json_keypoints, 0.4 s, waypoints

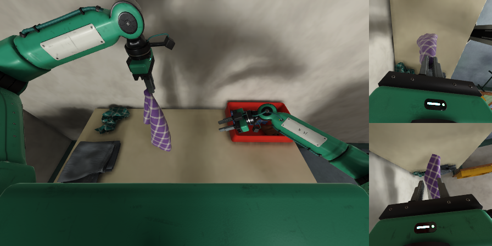R 494 -192 273, 5 81 -58, -100 7 1, 35. L 507 123 508, -1 -6 -100, -100 0 1, 10. Base. Head 0 54. Camera 128 -1 816, 58 0 -82, 0 -100 0
{"right": {"points": [487.3, -290.0, 342.9, 521.2, -194.4, 273.1, 465.8, -190.5, 273.5]}, "left": {"points": [507.7, 129.8, 627.8, 491.6, 123.2, 508.1, 521.9, 123.2, 507.9]}, "base": [0.0, 0.0, 0.000], "head": [0.001, 0.951]}

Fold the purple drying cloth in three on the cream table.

{"right": {"points": [487.6, -290.1, 343.0, 521.5, -194.5, 273.1, 466.1, -190.6, 273.6]}, "left": {"points": [508.0, 129.7, 628.0, 494.3, 123.2, 508.2, 519.9, 123.2, 508.1]}, "base": [0.0, 0.1, 0.000], "head": [-0.002, 0.952]}
